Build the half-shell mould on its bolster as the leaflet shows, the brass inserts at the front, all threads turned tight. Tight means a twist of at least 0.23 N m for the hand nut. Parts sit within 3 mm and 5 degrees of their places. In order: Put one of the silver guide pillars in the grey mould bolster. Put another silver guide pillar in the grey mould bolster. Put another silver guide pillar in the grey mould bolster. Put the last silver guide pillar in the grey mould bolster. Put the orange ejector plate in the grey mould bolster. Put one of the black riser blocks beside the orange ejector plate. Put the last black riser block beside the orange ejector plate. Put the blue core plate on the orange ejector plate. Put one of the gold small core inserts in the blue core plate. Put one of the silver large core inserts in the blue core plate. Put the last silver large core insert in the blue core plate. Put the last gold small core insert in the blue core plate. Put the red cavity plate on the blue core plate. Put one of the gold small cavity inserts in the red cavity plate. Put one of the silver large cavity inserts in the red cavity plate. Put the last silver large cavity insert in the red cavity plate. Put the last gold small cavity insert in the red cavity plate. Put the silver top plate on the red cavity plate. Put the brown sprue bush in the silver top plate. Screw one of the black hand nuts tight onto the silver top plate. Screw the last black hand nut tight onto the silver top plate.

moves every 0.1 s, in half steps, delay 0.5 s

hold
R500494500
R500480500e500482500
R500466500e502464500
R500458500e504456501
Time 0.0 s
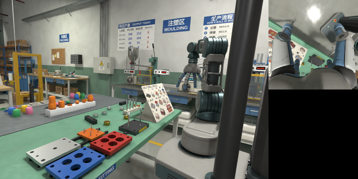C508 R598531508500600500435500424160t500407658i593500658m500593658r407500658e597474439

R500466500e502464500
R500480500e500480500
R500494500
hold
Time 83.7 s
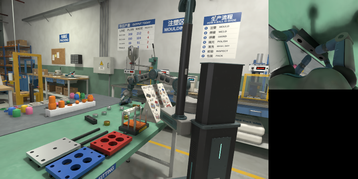C508 R474599648467592521447501415124t500425656i521500625m500568658r479500625e548514590

R507500467
R507500467
R507500467
R507500469
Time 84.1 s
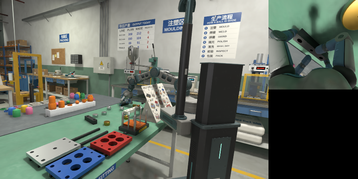C508 R476599640467592522447501415124t500425656i521500625m500568658r479500625e550510586

R507500471
R503500478
R502500490
hold
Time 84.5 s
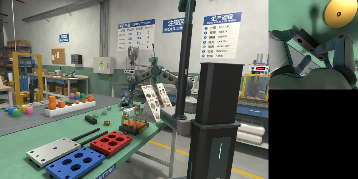C508 R477599634467592521447501415124t500425656i521500625m500568658r479500625e551506583

hold
hold
hold
R500502502
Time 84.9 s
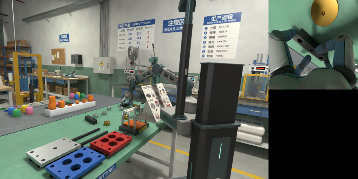C508 R478599630467592521447501415124t500425656i521500625m500568658r479500625e552504581

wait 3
R502502500t500489500m500506500
Rt500487499
Rt500486498m500507500
Rt500490499m500507500
Rt500497501m500506500
Rt500502502m500506500
Rt500505502m500506499
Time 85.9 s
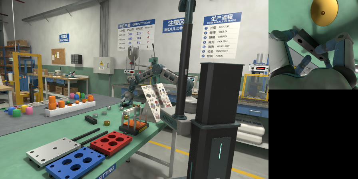C508 R478599630467592521447501415130t500421656i521500625m500571658r479500625e552504581

Rm500506499
hold
Rt500501501
Rm500501500
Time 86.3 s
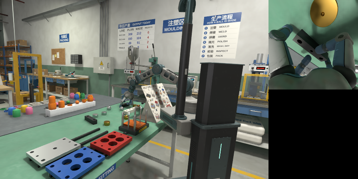C508 R478599630467592521447500415150t500410656i521500625m500579658r479500625e552504581

hold
Rt500501500
R502496498
R505488497
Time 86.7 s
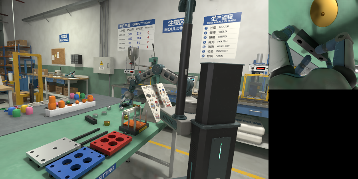C508 R478599630467592521447500415152t500414658i521500625m500585657r479500625e552504581

R509470495498500498500
R511452494497500493500
R507438495492500487500e501484496
R500434498487500478500
R495438503484500475500
R487448506484500475500
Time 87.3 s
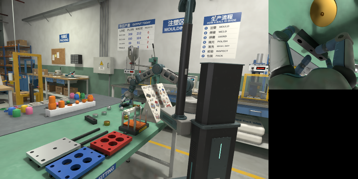C508 R479597630467592521447500415151t500415658i521500625m500585657r479500625e553502581

R487460508487500480500
R489474506492500487500
R495486503497500493500
R498494502499500496500
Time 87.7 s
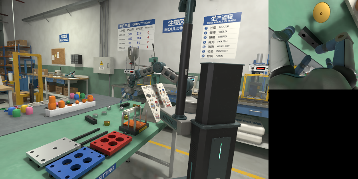C508 R480585629477596515447500415151t500415658i521500625m500585657r479500625e551500581

R500498500
hold
hold
hold
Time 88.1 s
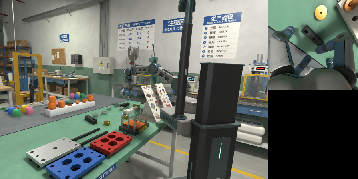C508 R478577630489599507448500415151t500415658i521500625m500585657r479500625e543504582

hold
Rt500499500i502500504r498500504
Rt500497500i515500520m500502500r485500520
Rt500494500i543500533m500505500r458500533
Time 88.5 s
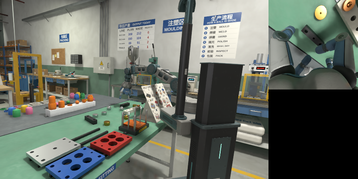C508 R478577630490599506447500415151t500415658i521500625m500585657r479500625e542504582

Rt500493500i560500529m500507500r440500528
Ri554500514m500506500r447500514
Ri533500502r467500502
Rt500499500i519500497r481500497
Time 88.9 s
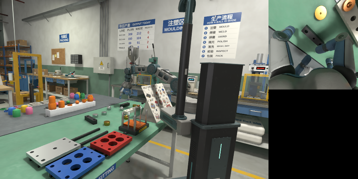C508 R478577630490599507447500415154t500413657i528500637m500586657r472500637e542504582

Rr490500498
hold
R502500498500498500500t500512500i489500499m500488500r511500499
R507500495500496500500i488500500r512500500
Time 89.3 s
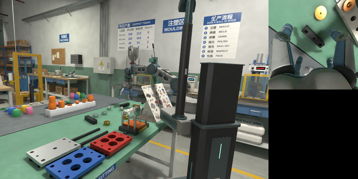C508 R478577630490599507447500415160t500407657i584500659m500593657r416500659e542504582

R515500492502488500500t500511500i489500500m500489500r511500500
R524500486502480498500t500511500i489500500m500489500r511500500
R531500483503472496500t500511500i489500500m500489500r511500500
R529498484503468496500t500511500i489500500m500489500r511500500
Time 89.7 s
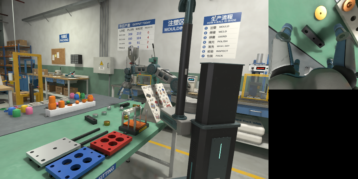C508 R478577630490599506448500414155t500413658i587500658m500588658r413500658e542504582

R524500488503466496500t500511500i489500500m500489500r511500500
R517500493503464494500t500511500i489500500m500489500r511500500
R507500497505464495500t500511500i489500500m500489500r511500500
R498500502505464497500t500511500i489500500m500489500r511500500
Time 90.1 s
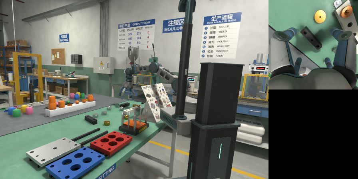C508 R483577627490599507459502409131t500426658i575500658m500576658r425500658e547500581

R489500508503464496500t500512500i489500500m500489500r511500500
R480500513503464494500t500512500i488500500m500488500r512500500
R471500518503466494500t500505500i489500500m500489500r511500500
R469500519503470496500t500504500i495500500m500495500r505500500
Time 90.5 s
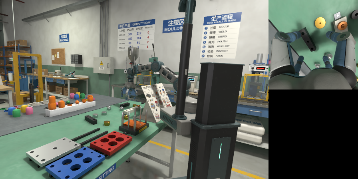C508 R486577626491599507484506401105t500439658i562500658m500563658r437500658e549498580

R475500518502478498500
R482500513502484498500t500506499i494500499m500494499r506500499
R489500506t500501500i498500500m500497500r502500500
R493500503500496500500
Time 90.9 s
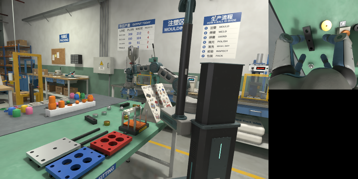C508 R482577628493600507510508401079t500452658i549500658m500550658r450500658e544502581

Rt500498500i501500500r499500500
hold
hold
hold
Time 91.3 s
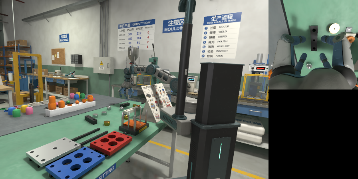C508 R478577631493600507523508403070t500456657i545500658m500545658r455500658e539506582

hold
R502510500
R500522500
R500544500
R500560500498502498500
R500570500
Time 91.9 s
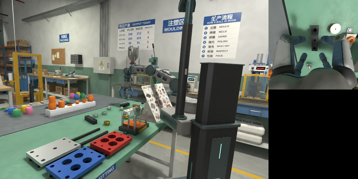C508 R478577631493600507523508403072t500454657i545500658m500545658r454500658e539506582

R500570500e495536507
R500552500
R502532502
R500514500
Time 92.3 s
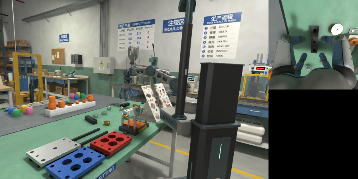C508 R478585631494600506523507403072t500454657i545500658m500545658r454500658e538510583

hold
hold
hold
hold
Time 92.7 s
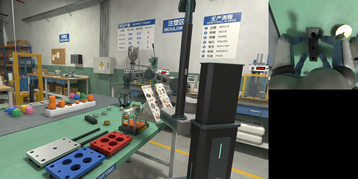C508 R478596631494600506523507403072t500454657i545500658m500545658r454500658e537515584

Rt500506500i494500500m500493500r506500500
Rt500512500i488500500m500487500r512500500
Rt500512500i488500500m500487500r512500500
Rt500512500i488500500m500489500r512500500
Rt500504498i492500497m500492497r508500497
Rt500511495i482500492m500480491r518500492
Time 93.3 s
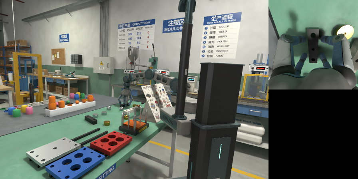C508 R478597631494600506523507403070t500455657i545500658m500544658r455500658e537515584

Rt500518491i471500485m500469484r529500485
Rt500520491i471500485m500469484r530500485
R500496500t500519492i472500486
R500484498t500518492
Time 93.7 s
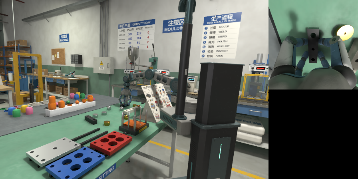C508 R478597631494600506523507403047t500467657i533500658m500533658r466500658e537515584

R499470494
R498456471500508500500
R495450443500516500500
R493454414498524500500
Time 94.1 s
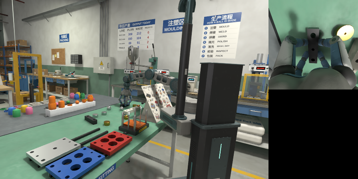C508 R478597631494600506523507403044t500468656i531500656m500531657r468500656e537515584

R492466398498528500500
R491476389498532498500
R491478387498532498500e507464444
R489476385498532500500e506470446
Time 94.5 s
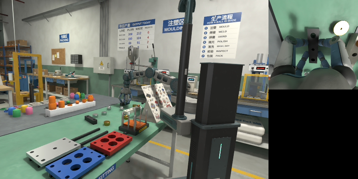C508 R477590625494600506517507402044t500468656i531500656m500531657r468500656e539509581

R493476388498532500500
R493476388496532499500
R495476388496532499500
R499476389498532500500
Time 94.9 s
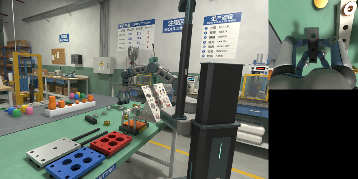C508 R475584603496600507496507400044t500468656i531500656m500531657r468500656e541499569

R503476387498532498500
R505476387498532498500
R509476388498532500500
R515476389500532500500
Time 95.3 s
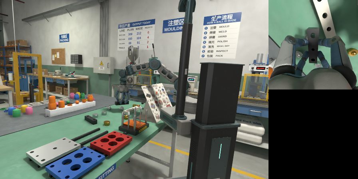C508 R474579577498600506470505405044t500468656i531500656m500531657r468500656e542492558

R519474390500532500500e517486454
R521476390500532498500
R527476393498532498500
R529476391498532500500
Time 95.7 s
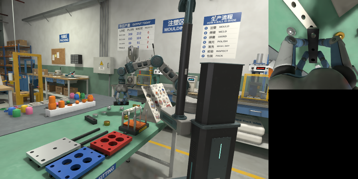C508 R475575557499600506451505413044t500468656i531500656m500531657r468500656e544487548

R529476391500532500500
R529476391500532498500
R529476393500532498500
R529478393500532500500
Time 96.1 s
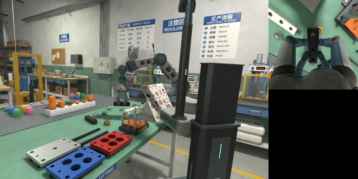C508 R480570531501600506430505429044t500468656i531500656m500531657r468500656e547484538

R531476391500530500500
R529476391500530500500e500504458
R529476393500532498500e495508457
R527480403500530498500e494510461
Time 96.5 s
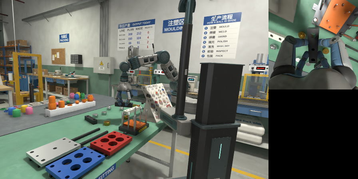C508 R485566511503600507417506444044t500468656i531500656m500531657r468500656e549481530

R523482415500526500500
R515494442500516500500
R509500469498510500500
R504504488
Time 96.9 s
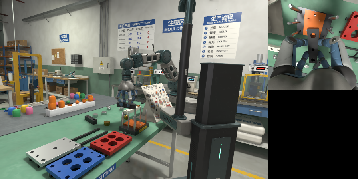C508 R491561488505600507407507464044t500468656i531500656m500531657r468500656e549482521

hold
hold
hold
hold
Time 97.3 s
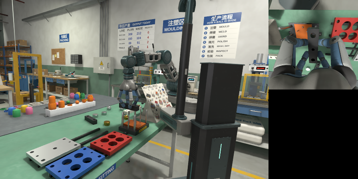C508 R495560475506600506403507478044t500468656i531500656m500531657r468500656e547483515

R500506502
R500514502500498500500
R502518502
R502516500
